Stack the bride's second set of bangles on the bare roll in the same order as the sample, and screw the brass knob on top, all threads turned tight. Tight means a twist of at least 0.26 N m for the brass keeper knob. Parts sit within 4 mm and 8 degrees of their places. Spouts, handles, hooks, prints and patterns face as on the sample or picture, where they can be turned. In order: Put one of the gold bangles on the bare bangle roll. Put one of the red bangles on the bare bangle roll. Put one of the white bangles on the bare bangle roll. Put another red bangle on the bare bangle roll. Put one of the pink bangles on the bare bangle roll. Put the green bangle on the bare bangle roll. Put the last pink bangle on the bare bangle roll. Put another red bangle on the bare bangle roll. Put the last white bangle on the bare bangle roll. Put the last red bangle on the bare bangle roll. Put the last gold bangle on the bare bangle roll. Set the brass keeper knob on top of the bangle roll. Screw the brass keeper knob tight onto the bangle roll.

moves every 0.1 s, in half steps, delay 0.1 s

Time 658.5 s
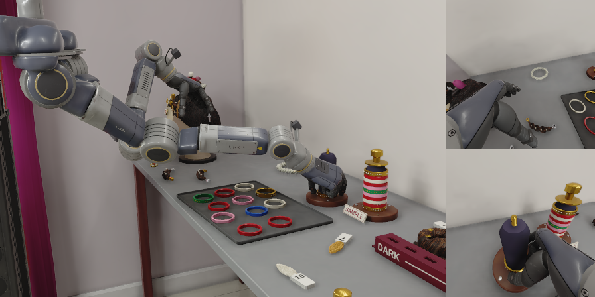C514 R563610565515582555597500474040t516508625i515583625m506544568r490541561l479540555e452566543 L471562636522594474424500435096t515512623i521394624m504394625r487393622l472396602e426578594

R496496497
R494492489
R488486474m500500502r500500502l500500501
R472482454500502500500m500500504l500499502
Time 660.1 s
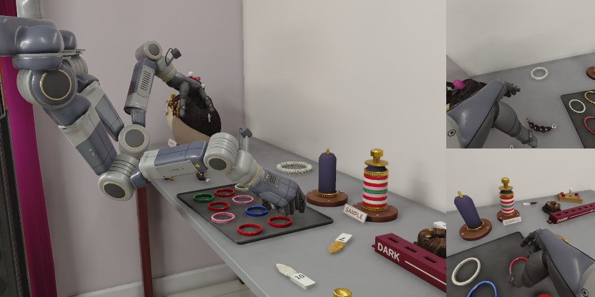C514 R527607525519583553594499467044t515506625i515587625m506543574r491541566l479539560e426589539 L471562636522594474424500435096t515512623i521394624m504394625r487393622l472396602e426578594

hold
hold
R498498501
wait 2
R498506501
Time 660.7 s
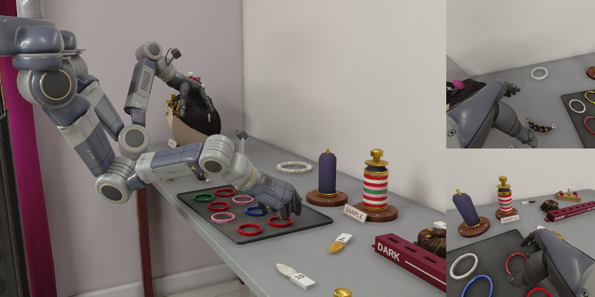C514 R526607523519583553594500467044t515506625i515587625m506543574r491541566l479539560e426589538 L471562636522594474424500435096t515512623i521394624m504394625r487393622l472396602e426578594

R498514501
R498522501
R498524501
R498518501
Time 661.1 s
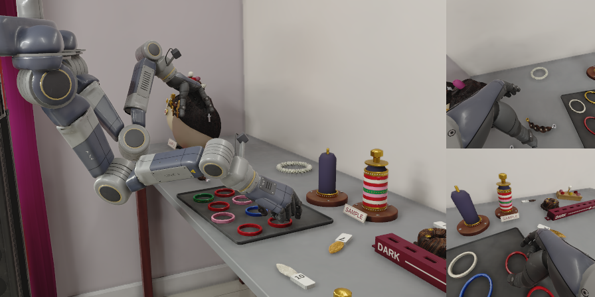C514 R526610523519583553594500467044t515506625i515587625m506543574r491541566l479539560e425590537 L471562636522594474424500435096t515512623i521394624m504394625r487393622l472396602e426578594

R497512499t500502500i500496500
R497506499t500503500i500495500
R498504501i500495500
Rt499503500i500495500
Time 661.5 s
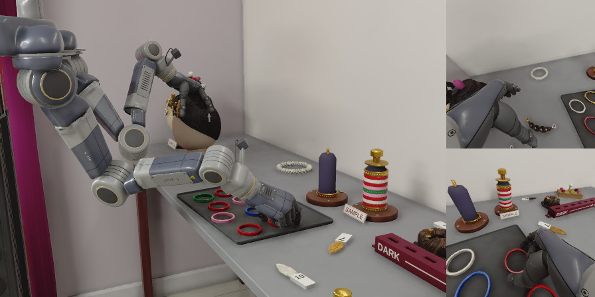C514 R526613523519583553594500467042t516507625i515584625m506543574r491541566l479539560e423591536 L471562636522594474424500435096t515512623i521394624m504394625r487393622l472396602e426578594

Ri500495500
Rt499503500i500495500
Rt499504500i500495500
Ri500495500
Rt499499500i500499500
Rt499504500i500496500m500500499r500500499l500500499
Rm500500497r499500497l500500497
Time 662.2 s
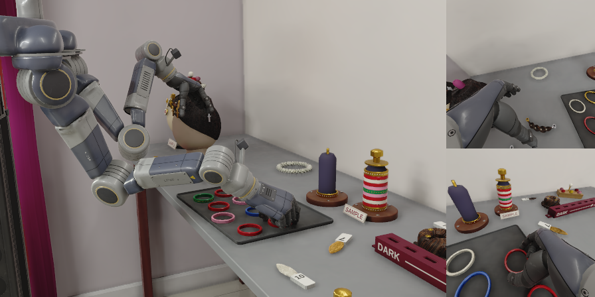C514 R526613523519583553594500467038t516508625i515579626m506543574r491541566l479539560e423591536 L471562636522594474424500435096t515512623i521394624m504394625r487393622l472396602e426578594

R498500501
R498488501i500495500m500500497r500500497
R500470504i500495499m500500497r500500497l500501498
R514444517t500505500
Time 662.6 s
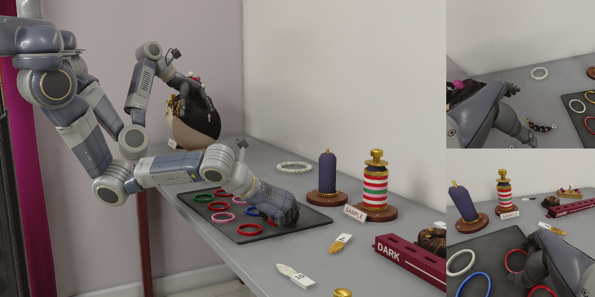C514 R526611523518583553594500467037t515508625i515578626m506544570r490541563l478540557e424591537 L471562636522594474424500435096t515512623i521394624m504394625r487393622l472396602e426578594

R530428534
R542424548500498500500
R550428555
R552432558500496500500
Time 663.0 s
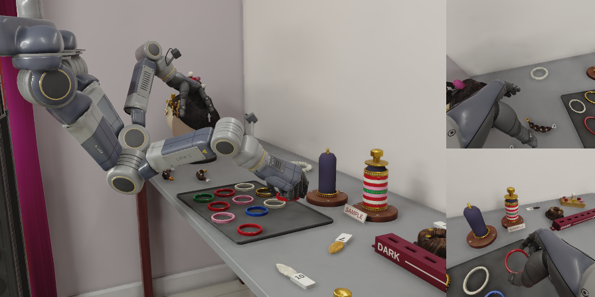C514 R533597532518583553595500468037t515508625i515578625m506544569r490541561l478540555e432585541 L471562636522594474424500435096t515512623i521394624m504394625r487393622l472396602e426578594

R552432558500496500500e551444527
R552432558500496500500e550440525
R553434560499496498500
R558446564499496498500
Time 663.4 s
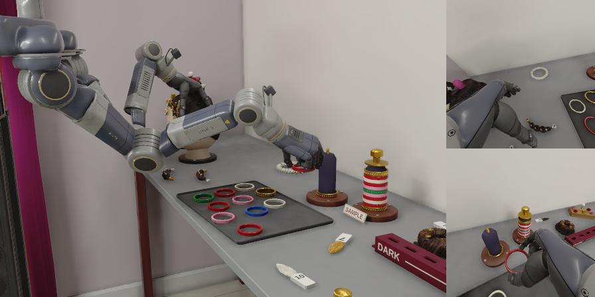C514 R545582545516583554596500471037t515508625i515578625m506544569r490541561l478540555e443573547 L471562636522594474424500435096t515512623i521394624m504394625r487393622l472396602e426578594

R562460568
R563476570502498499500
R560490568502496499500
R546496550
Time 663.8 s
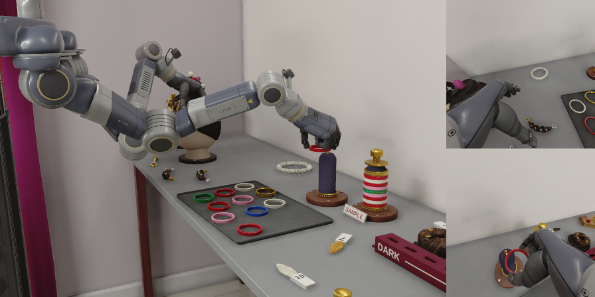C514 R559575560514583554597500474037t515508625i515578625m506544569r490541561l478540555e452561548 L471562636522594474424500435096t515512623i521394624m504394625r487393622l472396602e426578594

R528500535
R511500517
hold
hold
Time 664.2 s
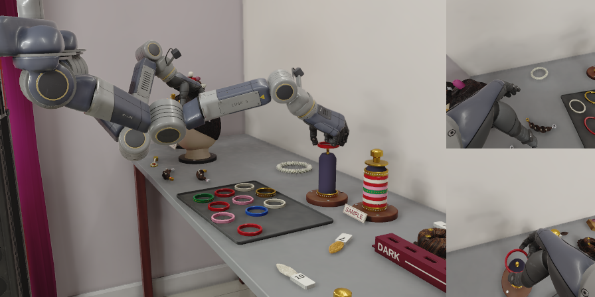C514 R564575566514583554597500475037t515508625i515578625m506544569r490541561l478540555e456555547 L471562636522594474424500435096t515512623i521394624m504394625r487393622l472396602e426578594

R497500499
R497502499
R497510499
R497522499
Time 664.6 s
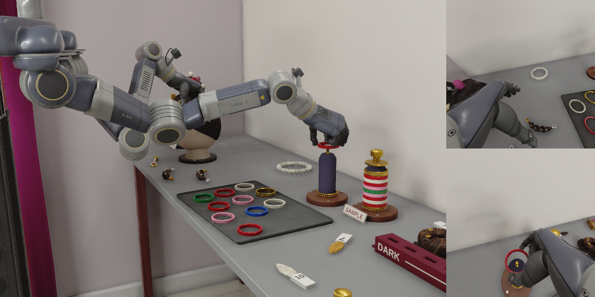C514 R564576566514583554597500474037t515508625i515578625m506544569r490541561l478540555e456555547 L471562636522594474424500435096t515512623i521394624m504394625r487393622l472396602e426578594

R498538501
R498550501t501505500
R497558499
R496558497
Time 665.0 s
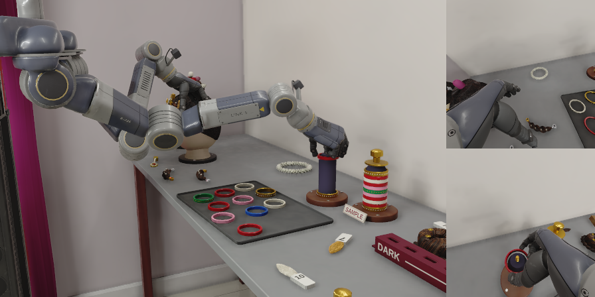C514 R564585566514583555597500475037t516508625i515578625m506544569r490541561l478540555e455559546 L471562636522594474424500435096t515512623i521394624m504394625r487393622l472396602e426578594

R497562499
R497564499
R497562499e498510492
R498556501
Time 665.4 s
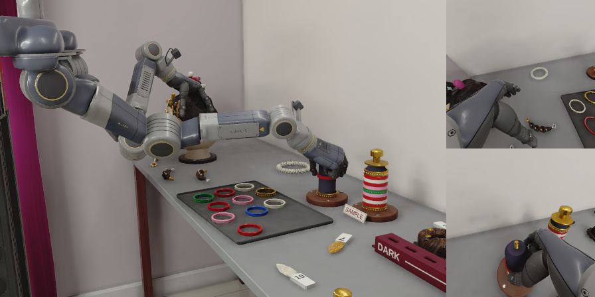C514 R564599566514583555597500474037t516508625i515578625m506544568r490541561l478540555e453563544 L471562636522594474424500435096t515512623i521394624m504394625r487393622l472396602e426578594

R498540501
R497524499t500504500i500497500
R496512497t500501500i500499500
R497504495t500499500i500501500
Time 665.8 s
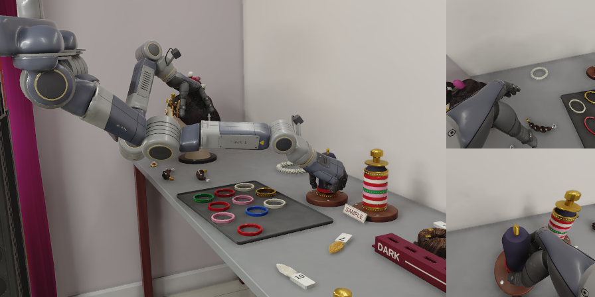C514 R564607566514583555597500475038t516508625i515578625m506544568r490541561l478540555e453565542 L471562636522594474424500435096t515512623i521394624m504394625r487393622l472396602e426578594

R497498495t500498500i500502500
Rt500497500i500503500
Rt500496500i500504500
Rt499497500i500507500m500500501r500500501l500500501
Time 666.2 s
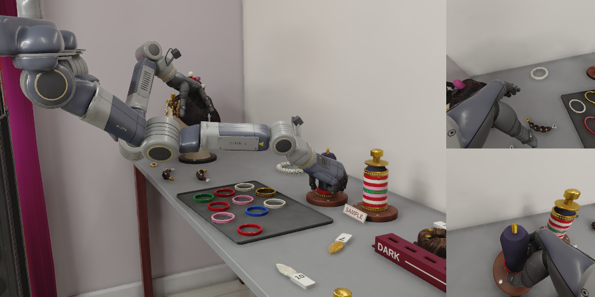C514 R564607565514583555597500474042t516505625i515580625m506544568r490541561l478540555e453565542 L471562636522594474424500435096t515512623i521394624m504394625r487393622l472396602e426578594

R496496497t499501500i500506500m500500503r500500502l500500502
R491492484m500500504r500499503
R482490471m500500504r500499503l500500502
R454488466r500500502
